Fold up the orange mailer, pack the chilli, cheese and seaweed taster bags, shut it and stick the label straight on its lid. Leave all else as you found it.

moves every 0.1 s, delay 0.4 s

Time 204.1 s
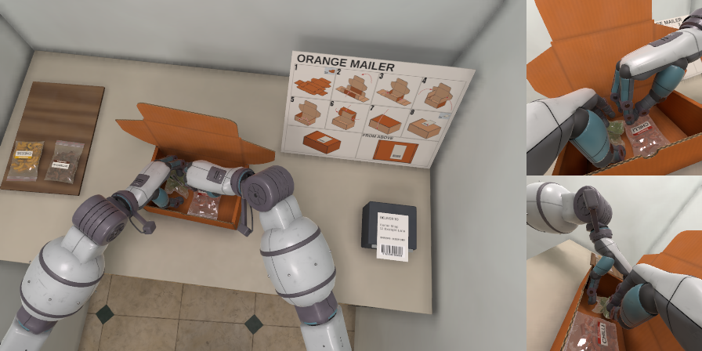C572 R458734320468594514414465536000t520555652i531564654m505562653e541728207 L445744319536593506484513402060t523473654i530384655m506400654e354742208

hold
R496502502500500501500t501503499i500497499m500499499
R491504504501500502500t502515494i499490496m500495497
R487505505501500503500t503522491i499485494m501492496
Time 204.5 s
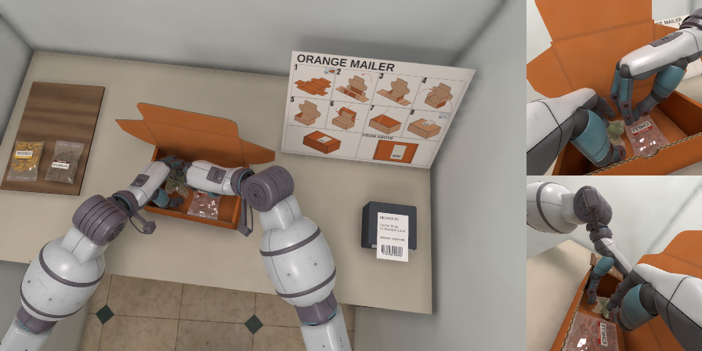C572 R458734320468594514414465536000t520551652i531565655m505565654e541728207 L445744319536593506484513402060t522473654i530384655m506400654e354742208

R487504505501500504500t502514495i499490496m501495498
R489507504501500503500t502505498i499496498m501498499
R492511503t501497501i499502501m500501501
R493514502500500501500t500497501m500502501
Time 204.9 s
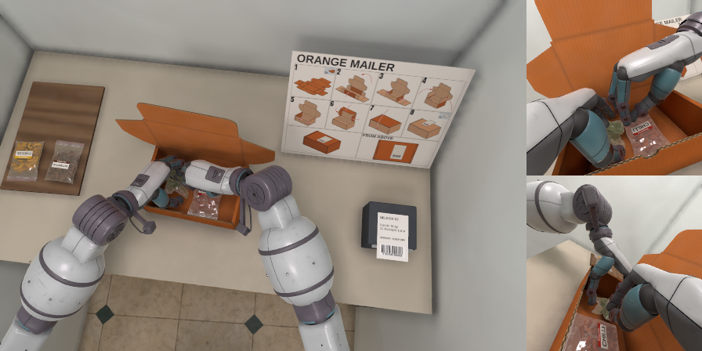C572 R456735320466593514414463536000t520552651i531564654m505564654e540728208 L445744319536593506484513402060t523472653i530384655m506400654e354742208

R494518501 L503497499
R495521500t500499500
R496520500t501503499i499497499m500501500
R498518501t502515495i498489496m500497498
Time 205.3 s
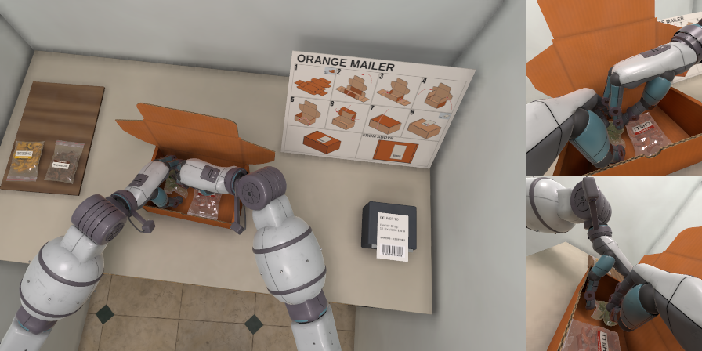C572 R452737322462591516416459535000t520553651i532564654m506563654e536730208 L445745319536593506485512402060t523472653i528384655m506400654e353742208

R499517501t504526489i498481492m500493496 L502499499502501501500
R500513501t505528487i498480490m500492495
R500509501i495483492m501492496 L500499500
Rt504521490i494489494
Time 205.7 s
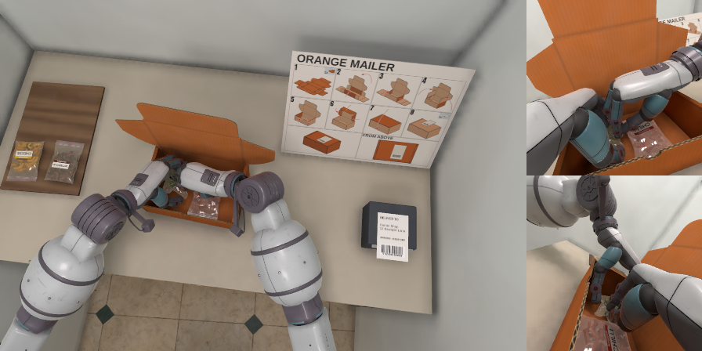C572 R450744322460590516417457535000t520551651i532564655m506563654e534733206 L445744319537593505485511402061t523472653i529383654m506400654e354742208

Ri500485493
Rt510522491i503485493 Lm500501500
hold
hold
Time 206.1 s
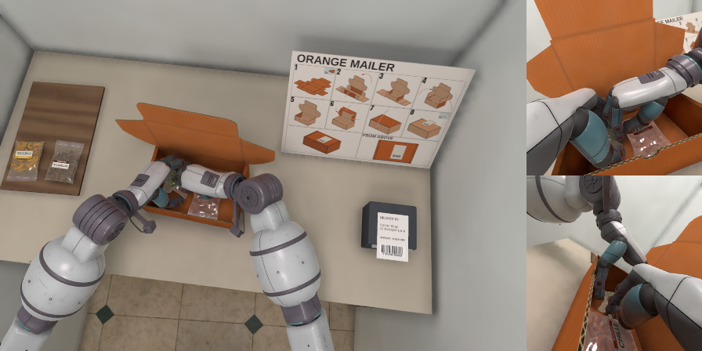C572 R450747322461591516416457534000t517560649i529558653m505563653e533734205 L445744319536593505484512402061t522472653i530381654m506400654e354741208

Ri502484492
Rm502489494
hold
hold
